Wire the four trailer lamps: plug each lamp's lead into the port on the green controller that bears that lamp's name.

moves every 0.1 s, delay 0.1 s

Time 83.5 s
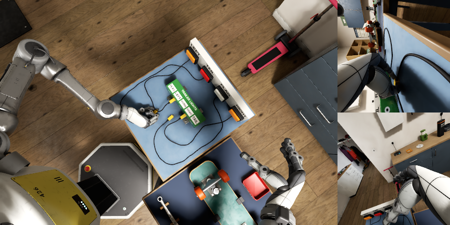C581 R564639247473554580596517521104t509490633i525612635m507613635r489613631e548662133 L484747288562561549438500578010t515468635i517432636m507453581r489456571e370690332

Lt501494500i500505500
Lt501493500i501505500
Lt501494500i501505500
Lt501495499i501505499
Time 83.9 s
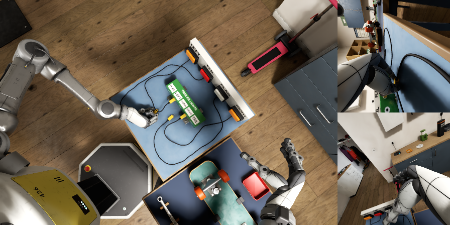C581 R564639247473554580596517521104t509490633i525612635m507613635r489613631e548662133 L484747288562561549438500578003t516464635i517436636m507453581r489456571e370690332

Lt502479492i503520492m500500497r500500498
Lt504465484i506534483r500500497
Lt505461481i508537480m500500496r500500497
Lt504469487i506530486m500500497r500500497
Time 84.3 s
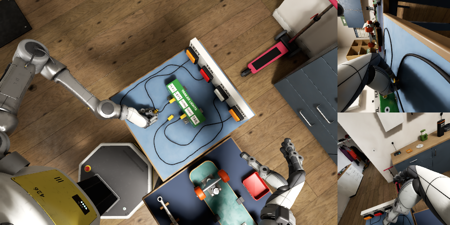C581 R564639247473554580596517521104t509490633i525612635m507613635r489613631e548662133 L484747288562561549438500578000t517461634i517438636m507453577r489456568e370690332

Lt503477492i504522491m500500497r500500497
Lt502480493i503519493m500500497r500500497
Lt502479492i503521492m500500497r500499497
Lt503474490i503525489m500500497r500499497
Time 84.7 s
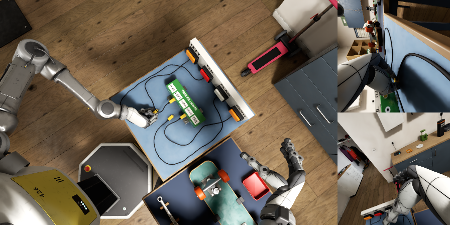C581 R564639247473554580596517521104t509490633i525612635m507613635r489613631e548662133 L483747288562561549438500578000t516462635i518437636m507453574r489456564e370690332

L499499499t503477491i504523490m500500497r500499497
L496499494t502476491i503524490m500500497r500499497
L493498487t502480493i504520492m500500497
L489498480t502480493m500499497r500499499
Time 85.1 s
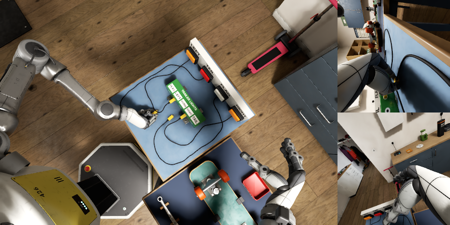C581 R564639247473554580596517521104t509490633i525612635m507613635r489613631e548662133 L483746286562561549438500578000t517462635i521438636m507453570r489455561e370691331

L487499475t503476491i501523490r500499499
L489492478t503474490i502526489
L493482486t502480493i503520492m500499499
L499477493t502480493i504520492e512486508
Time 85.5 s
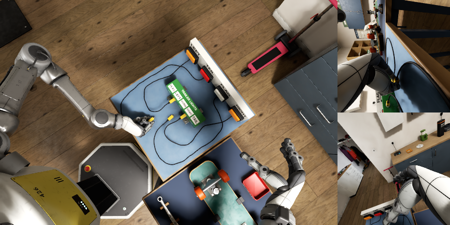C581 R564639247473554580596517521104t509490633i525612635m507613635r489613631e548662133 L478743277562561549438500578001t516462635i517438636m507451568r489454560e371693331

L506476495500501500500t502480493
L518479494500502500500t502480493
L530483493500502500500t502480493
L541489491500502500500t503480493
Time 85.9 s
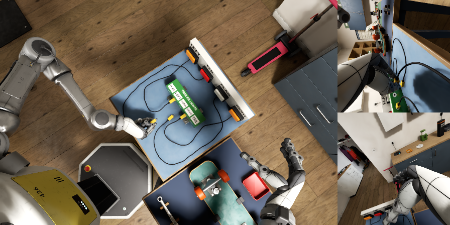C581 R564639247473554580596517521104t509490633i525612635m507613635r489613631e548663133 L486735275563561548439500580002t516462635i519438636m507451567r489454560e382687333

L548495490500502500500t503478492i502521491
L549498489500502500500t504474490i503525489e548497491
L547499490500502500500t504470487i504529486e545496490
L540503493500502499500t505466485i506532484e536499489
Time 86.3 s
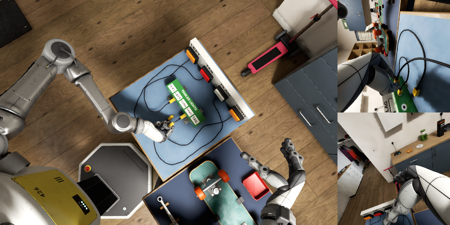C581 R564639247473554580596517521104t509490633i525612635m507613635r489613631e548662133 L507734270564561547442499581001t516462635i517438636m507451567r489454560e402686330

L532508497500502499500t505463482i507535481e525504489
L522511499t506460480i508538479e515506491
L513511501t506460480e508507493
L505507502t506462481i508537480e502505496
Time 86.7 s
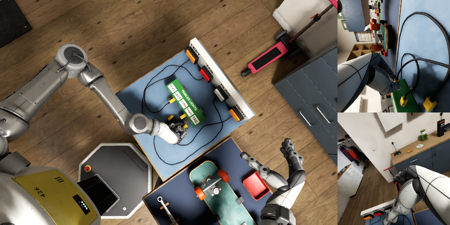C581 R564639247473554580596517521104t509490633i525612635m507613635r489613631e548662133 L518738270565561546443500582001t517461635i517438636m507451567r489454560e409688326

Lt505469487i506530486r500499500
L499500500t503477492i504522491m500500499r499499499
Lt503480493i504520492
Lt503480493m500500501
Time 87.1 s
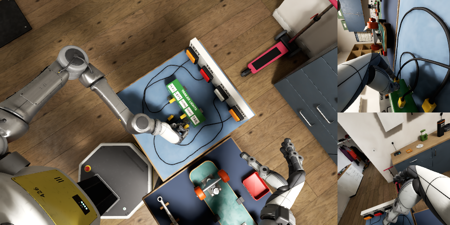C581 R564639247473554580596517521104t509490633i525612635m507613635r489613631e548662133 L519739270565561545443500582001t516462635i518438636m507451566r489453559e410689325

L499499502499502500500t503480493i502520492m500500501r500500501
L500499504499503501500
L502499504
L503500503
